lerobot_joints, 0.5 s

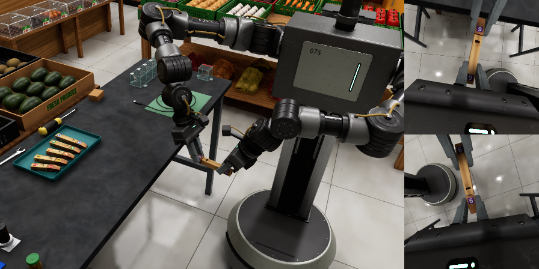R joints 109 59 -119 113 -52 16 -117, 477 -308 117, 5 42 -91, 99 -12 0, 18. L joints 84 -11 -86 70 -61 2 -107, 487 -220 113, -6 -53 -84, -99 11 0, 17. Torso joints 698. Camera 1297 1 843, -76 -28 -59, -39 92 7
{"right_j1.pos": 108.6, "right_j2.pos": 58.9, "right_j3.pos": -119.1, "right_j4.pos": 113.2, "right_j5.pos": -52.4, "right_j6.pos": 15.9, "right_j7.pos": -117.2, "right_grip.pos": 16, "left_j1.pos": 84.0, "left_j2.pos": -11.1, "left_j3.pos": -86.1, "left_j4.pos": 70.1, "left_j5.pos": -61.4, "left_j6.pos": 1.7, "left_j7.pos": -106.6, "left_grip.pos": 15, "t1.pos": 698.1}

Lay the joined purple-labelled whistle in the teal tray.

{"right_j1.pos": 108.7, "right_j2.pos": 59.3, "right_j3.pos": -119.0, "right_j4.pos": 113.1, "right_j5.pos": -52.6, "right_j6.pos": 16.4, "right_j7.pos": -117.9, "right_grip.pos": 0, "left_j1.pos": 84.2, "left_j2.pos": -10.8, "left_j3.pos": -86.0, "left_j4.pos": 70.8, "left_j5.pos": -61.6, "left_j6.pos": 1.7, "left_j7.pos": -106.1, "left_grip.pos": 0, "t1.pos": 698.1}
